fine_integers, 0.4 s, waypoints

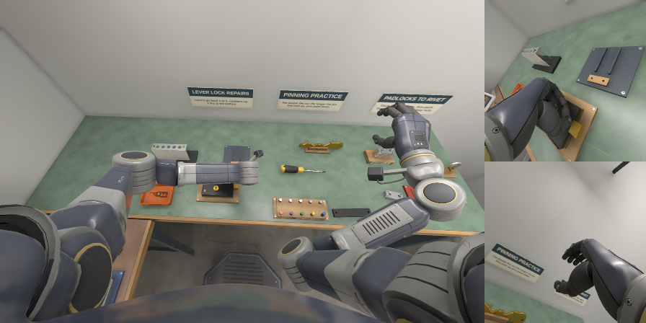R 479 -359 354, 77 -4 -64, 64 -3 77, 50, tips 15 14 124, 21 79 126, 4 79 125, -12 80 122, -28 82 109. L 448 84 36, 0 -1 -100, -57 -82 0, 0, tips 18 -37 105, 19 -56 108, 7 -44 65, -10 -41 57, -21 -40 52. Base. Head 3 58. Camera 102 3 740, 53 3 -85, 5 -100 0
47890,-35874,35414,17398,16479,7689,5024,1451,1417,12446,2100,7935,12565,406,7948,12515,-1240,8009,12173,-2751,8182,10944,44805,8440,3626,29949,-9348,61,0,1761,-3680,10528,1852,-5572,10813,674,-4409,6475,-969,-4115,5728,-2134,-4049,5249,0,0,0,545,10121

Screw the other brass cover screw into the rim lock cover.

47914,-35770,35427,17395,16479,7680,5029,1464,1385,12449,2096,7953,12566,404,7899,12540,-1243,7991,12170,-2743,8223,10869,45035,8444,3566,22819,-21607,-24,0,1866,-4278,10154,2032,-4602,10265,673,-4511,6243,-1069,-4230,5594,-2129,-4141,5104,-1,0,-1,552,10118
